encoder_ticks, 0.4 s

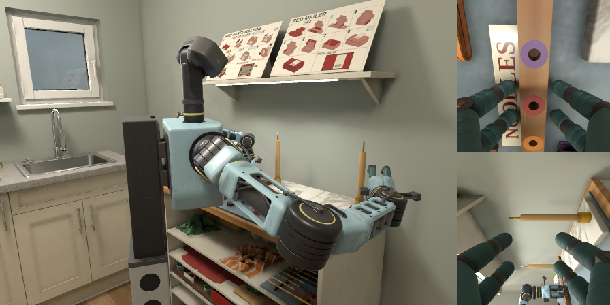R joints 42 68 -52 101 -9 28 -100, 569 -178 1090, 56 83 0, 0 0 -100, 45, tips 19 -31 131, 19 31 131, -19 31 131, -19 -31 131. L joints 27 96 -42 118 88 -74 141, 364 415 917, 0 0 -100, 44 -90 0, 38, tips 19 27 131, 19 -27 131, -19 -27 131, -19 27 131. Torso joints 717. Base. Camera -85 -911 1368, 25 95 -20, 96 -26 -2
2522,2818,1455,3198,1945,2370,912,45,19,-31,131,19,31,131,-19,31,131,-19,-31,131,2351,3140,1568,3385,3046,1210,3648,38,19,27,131,19,-27,131,-19,-27,131,-19,27,131,717,0,0,2048

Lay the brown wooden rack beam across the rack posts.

2522,2817,1454,3197,1944,2371,912,46,19,-31,131,19,31,131,-19,31,131,-19,-31,131,2351,3138,1568,3384,3045,1210,3648,26,19,19,131,19,-21,131,-19,-21,131,-19,21,131,717,0,0,2048
